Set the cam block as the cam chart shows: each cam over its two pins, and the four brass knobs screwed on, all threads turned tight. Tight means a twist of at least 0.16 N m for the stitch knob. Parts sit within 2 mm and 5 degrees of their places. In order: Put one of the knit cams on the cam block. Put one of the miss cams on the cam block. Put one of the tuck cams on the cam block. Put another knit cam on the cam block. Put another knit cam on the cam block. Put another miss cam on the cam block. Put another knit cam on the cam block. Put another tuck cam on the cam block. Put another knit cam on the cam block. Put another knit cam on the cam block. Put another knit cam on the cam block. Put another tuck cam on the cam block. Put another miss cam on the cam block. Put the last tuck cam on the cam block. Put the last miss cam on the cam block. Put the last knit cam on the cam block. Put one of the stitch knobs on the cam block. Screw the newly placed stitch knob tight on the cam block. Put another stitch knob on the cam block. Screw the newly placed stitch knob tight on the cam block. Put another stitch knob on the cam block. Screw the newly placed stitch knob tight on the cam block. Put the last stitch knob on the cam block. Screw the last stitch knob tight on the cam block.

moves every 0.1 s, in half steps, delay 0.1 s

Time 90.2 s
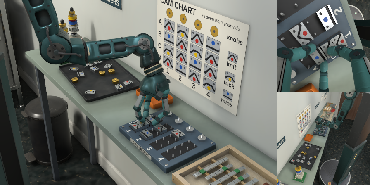C530 R506671504479597485411488543032t500473652i515508649m476514652e438607504

hold
Rt500505498m506495498
Rt500502499m502498499
R500500500t500499500i501500500m499500500
Rt500499500i502501500m499501500
Rt500498500i502501500m498501500
R501498502t500498500i503502500m498501500
R501496502t500494500i507504501m495503500
Rt500494500i511506502m495503500
Rt500496500i511506503m497502500
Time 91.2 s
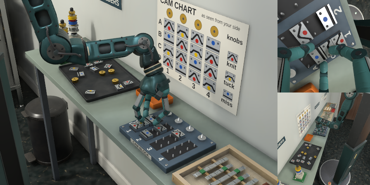C530 R506671504479597485411488543043t500467652i520511650m472516652e438607504

hold
Ri505503501
Rt500502500i500500501m503499500
R501496497i497498499m503498499
R500490500
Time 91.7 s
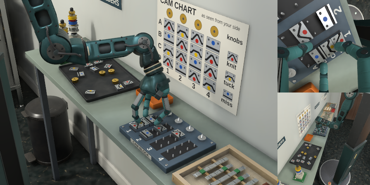C530 R506671504479597485411488543051t500466652i529517652m471517652e438607504

R500482500t500502499i497498499m503499499
R499476503500498500500i498499500
R495474513501494502500
R491476527500490504500i500500501
R487480542500484504500
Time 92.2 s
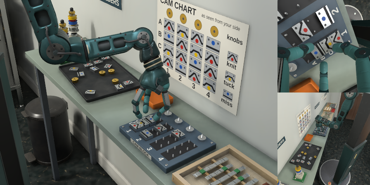C530 R505665506479596484409487540044t500469651i525515652m473515651e438607504

R485482556502480504500i499500500
R479486568504474505500t500501500m501499500
R476490576504472505500t500500501i502501500m499501501
R473492582504468505500
R470492590506466504500t500499501
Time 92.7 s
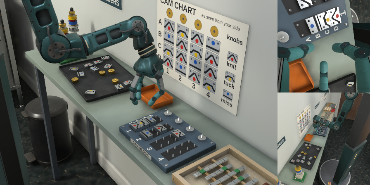C530 R499661525480596481403483516045t500469652i526515652m473516652e436607507

R467494598509464505500
R464496601509464505500
R461498605511464504500
R461498608512462503500
R459500608514464502500
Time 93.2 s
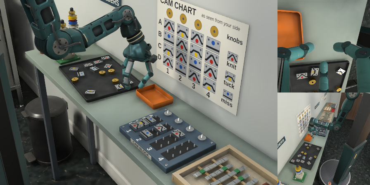C530 R490660552483597482404480481047t500468653i527516652m473516652e436606513

R456502607514466502500
R455502606516468501500
R457502605516468501500
R456504603517472503500
R456506599517476503500
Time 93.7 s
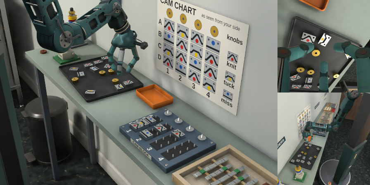C530 R479661578486599489413483453047t500468653i527516652m473516652e436604522

R457510591517478503500
R459510586518480505500
R463512580516484506500
R466516572514486507500
R469518561512490507500
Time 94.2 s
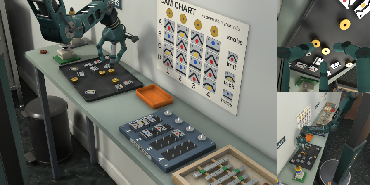C530 R468664602483599501424488436047t500468653i527516652m473516652e437601532

R474520552511492508500
R479520543508494507500
R483520535505496506500
R489516523504498505500
R493512517504498505500
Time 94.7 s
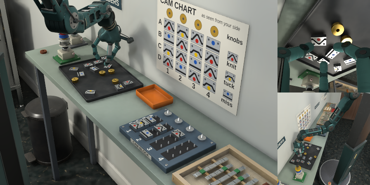C530 R462669615477597506429488431047t500468653i527516652m473516652e439597539

R495508509
hold
hold
hold
R500514500
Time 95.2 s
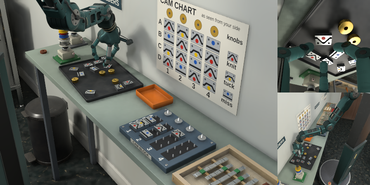C530 R461671616475597507430488430047t500468653i527516652m473516652e439596540

R500526500
R502526499
R502520499
hold
R500502500
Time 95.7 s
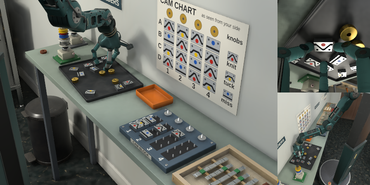C530 R461676616475597507430487430047t500468653i527516652m473516652e440595542

hold
hold
Rt500505500i496498500m504498500
R500502500
Rt500505500m504498500
Rt500503499i497498499m503498499
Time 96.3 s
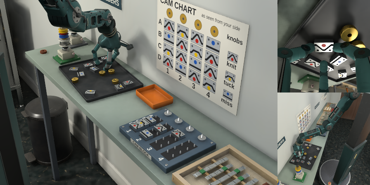C530 R462676617475597508430488430040t500472653i525515652m476514652e440595542

Rt500508497i489494496m510495496
Rt500509496i488493495m510494495
R500492500t500505498i494496497m503498498
R500480500i495497498m498501501
R500468500t500504499
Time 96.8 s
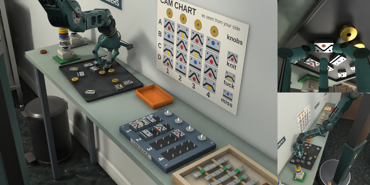C530 R461674616475597507430487430034t500472652i524514652m483510649e440595542

R499462498i494497498
R499474498t500505498i493496497m501500499
R500490500t500507498i491495497m503498499
Rt500508497i490494496m504498498
Rt500510496i488493495m505497498
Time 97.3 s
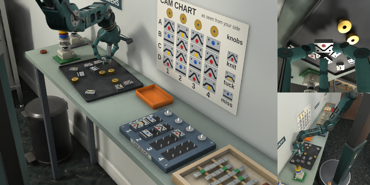C530 R461669616475597507430487430032t500472652i524514652m484509649e439596540

R500498500498500501500t500511495i486492494m506497497
R504492494498504501500
R508486485496508502500t500510496
R513482476495512503500
R518478469493514503500
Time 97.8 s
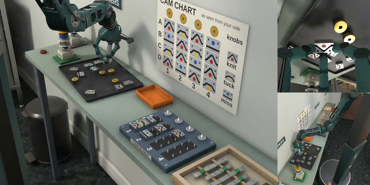C530 R463667614474596506426485434028t500473651i524514652m489506646e439597538

R524478457490518503500
R529476450488522503500
R534478442488526503500
R538480431487530502500
R543482422486536502500
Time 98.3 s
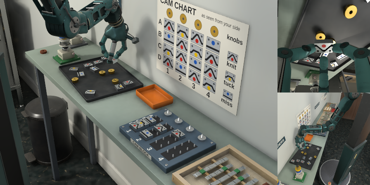C530 R472660597473596503413477457028t500473651i524514652m489506646e440600531

R545486414486540502500
R546490407486544502500
R548490402487546502500
R550492396487552502500
R550494392489556501500
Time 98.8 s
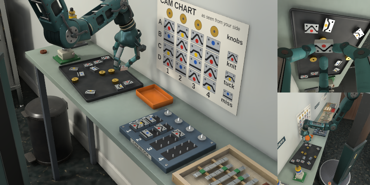C530 R485658571472596505404472501028t500473651i524514652m489506646e440604521

R551496389490558498500
R550498387489560496500
R548500386491562495500
R546502387492562493500
R544504388493562490500
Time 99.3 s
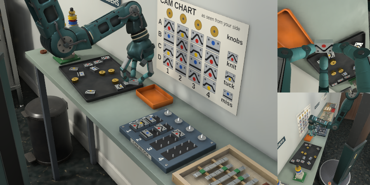C530 R498657541481597512420477555028t500473651i524514652m489506646e439606510

R542506389495562489500
R539508391496560487500
R536508394495558485500
R531512403497554484500
R529514408497550484500
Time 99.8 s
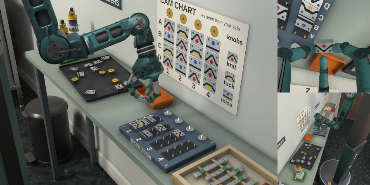C530 R508660513501599515457486589028t500473651i524514652m489506646e436607504

R524518415498544486500
R521520423499540485500
R515522435500534487500
R513522445501528488500
R511520457501522488500
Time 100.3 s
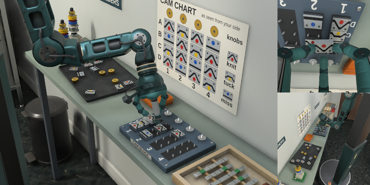C530 R513665496516598514485489598028t500473651i524514652m489506646e435607501

R506516471500516491500
R502510486
hold
R500500500
Rt500510497i485493494m499500501
hold
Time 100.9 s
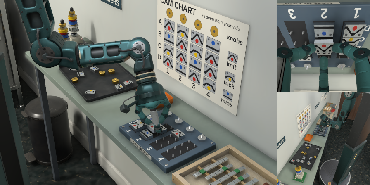C530 R514667492521597512492489599028t500473652i524514652m489506646e434607500

R500506500501502502500
R499512498503502505500t500510496i486493494
R499514498t500509497i488494495m499501501
R500514500t500508497i489495495m498501501
R500512500i489495496m497502501
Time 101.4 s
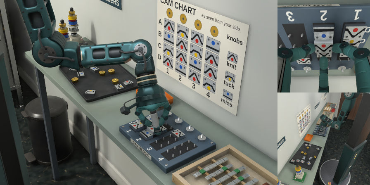C530 R513670492518597513493488599029t500473652i524514652m488507648e436607500

R500510500t500507498i489495496
Ri489495496
Rt500508497i489495495
Ri488494495m501500500
Rt500509497i488494495
R500502500t500507498i491496497
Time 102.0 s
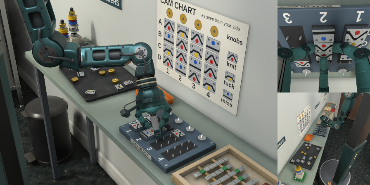C530 R513672492519597513493488599031t500472652i524514651m486508648e436607500

R500500500t500502499i497499499
Rt500499500i501500500m499500500
Rt500499500m498501500
Rt500498500i501501500m497502500
R500498500t500497500i502501500
R500496500t500493500i505503500m492505502
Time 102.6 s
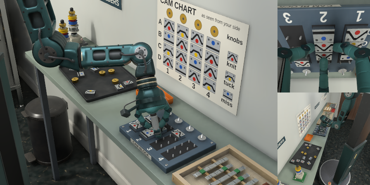C530 R513671492519597513493488599036t500470652i526515652m484509648e436607500

Ri506503500m489506503
Rt500497500i504502500m489506503
Ri503502501m492505503
Ri503502501m495503502
Ri504502501m497502501
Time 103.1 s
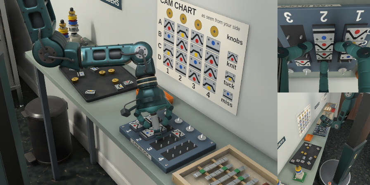C530 R514671491519597513493488599051t500465652i529517652m471516652e436607500

hold
R498498501t500505500i498499501m504498500
R498494501i497498501m504498500
R500488500t500505500
R502478499t500505500i495497500m504498500
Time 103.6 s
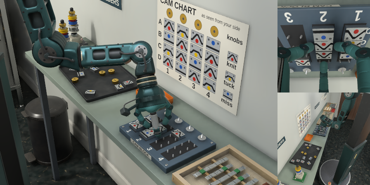C530 R513669492519597513493488599044t500470652i527515653m474515652e435607500

R499472507500496500500t500504500i495497500m504498500
R492474520500490500500t500502500i496498499
R488478535502482499500t500501500i498499500m501499500
R483482548503476501500t500502499i497498499m502499499
R478484561503468501500
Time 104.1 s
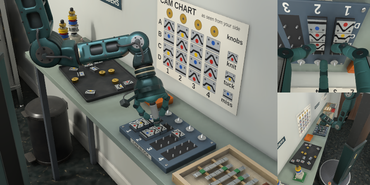C530 R511663498517597516481487597036t500474652i522513652m477513652e432608501

R476488569503464501500t500501500m501499500
R471490578504460500500m502499500
R469492584506454499500
R464496588506452499500t500499501i502501501m499501501
R464498591505450497500
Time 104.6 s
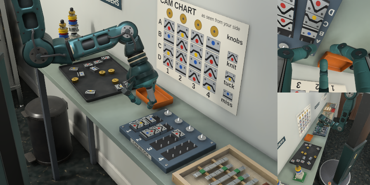C530 R503661520509597524445484582032t500474652i520512652m479512652e425608501

R462498591507448497500
R463500593510448497500
R460504592510450497500
R460508588510454497500
R461510585510456497500
